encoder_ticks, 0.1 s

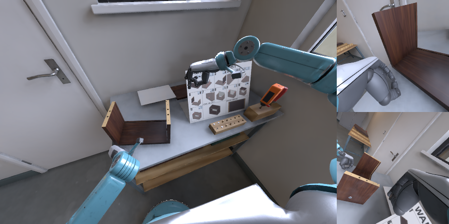R joints 99 67 -86 102 116 -46 -27, 530 -230 1039, 10 26 -96, 57 77 27, 0, tips 21 44 80, 17 48 125, 6 43 74. L joints 17 14 -49 118 -28 -101 109, 432 114 790, 36 -23 -91, -53 -85 0, 3, tips 18 -33 106, 18 -58 108, 7 -45 62. Torso joints 278. Base. Head -16 48. Camera 156 -22 1331, 64 -18 -74, -27 -96 0
3172,2808,1065,3209,3366,1525,1742,0,21,44,80,17,48,125,6,43,74,2241,2210,1487,3386,1735,895,3284,3,18,-33,106,18,-58,108,7,-45,62,278,0,0,2048,1866,2593

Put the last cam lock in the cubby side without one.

3172,2808,1065,3209,3366,1525,1742,0,21,45,80,17,48,125,6,43,74,2244,2214,1491,3426,1737,862,3264,0,18,-39,104,20,-51,105,7,-45,62,278,0,0,2048,1865,2592
